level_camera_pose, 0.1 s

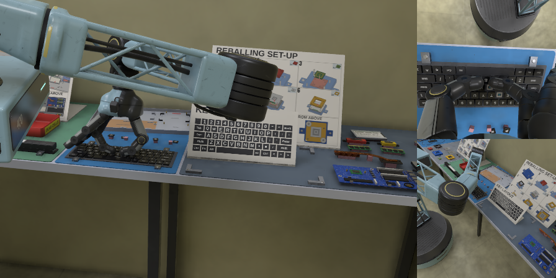R -219 490 1146, -6 98 -20, -99 -4 10, 9, tips 0 -18 158, 30 127 155, 0 14 160, -30 125 157. Camera 501, 2 35 94, 100 -6 0
R445623536494598480401496510009t500500500i500500500m500500500r500500500

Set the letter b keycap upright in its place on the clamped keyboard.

R445623536493598480401495511008t500499500i500500501m500501500r500498502
